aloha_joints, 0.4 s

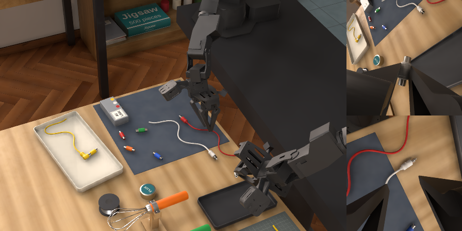R joints 54 31 92 20 42 45, 327 -27 833, -1 36 -93, 7 93 36, 36. L joints 28 1 134 76 28 7, 357 205 900, 26 -66 -71, -59 48 -65, 10. Camera 855 951 1876, -30 -68 -67, -93 38 3
[0.492, 0.025, 2.338, 1.321, 0.491, 0.119, 0.16, 0.939, 0.540, 1.607, 0.344, 0.727, 0.777, 0.55]

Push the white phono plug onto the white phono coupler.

[0.492, 0.025, 2.338, 1.321, 0.491, 0.119, 0.08, 0.931, 0.557, 1.602, 0.405, 0.715, 1.008, 0.55]
